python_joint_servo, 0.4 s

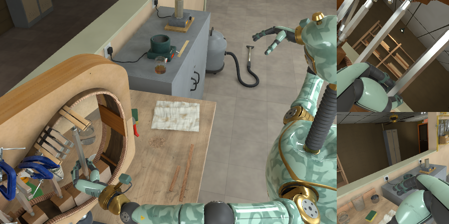R joints 35 110 -130 108 101 109 -79, 250 -326 1424, 73 38 -56, 49 -87 5, 81, tips 13 -10 103, 18 89 104, 3 90 105. L joints 117 33 25 57 -78 32 128, 643 217 1275, 56 -83 8, -83 -56 0, 0, tips 12 -35 103, 18 -47 105, 3 -45 104. Torso joints 800. Camera 247 673 1921, 24 -73 -64, -95 -32 0
right.servo_j([0.618, 1.911, -2.264, 1.889, 1.765, 1.895, -1.378])
right.gripper.move(0.081)
right.move_thumb(0.013, -0.010, 0.103)
right.move_index(0.018, 0.089, 0.104)
right.move_middle(0.003, 0.090, 0.105)
left.servo_j([2.049, 0.580, 0.442, 0.992, -1.365, 0.561, 2.226])
left.gripper.move(0.000)
left.move_thumb(0.012, -0.035, 0.103)
left.move_index(0.018, -0.047, 0.105)
left.move_middle(0.003, -0.045, 0.104)
torso.move(0.800)

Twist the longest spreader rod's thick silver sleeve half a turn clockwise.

right.servo_j([0.622, 1.895, -2.269, 1.882, 1.750, 1.901, -1.395])
left.servo_j([2.047, 0.579, 0.440, 0.991, -1.364, 0.559, 2.222])
left.gripper.move(0.021)
left.move_thumb(0.013, -0.022, 0.104)
left.move_index(0.017, -0.059, 0.105)
left.move_middle(0.003, -0.059, 0.104)
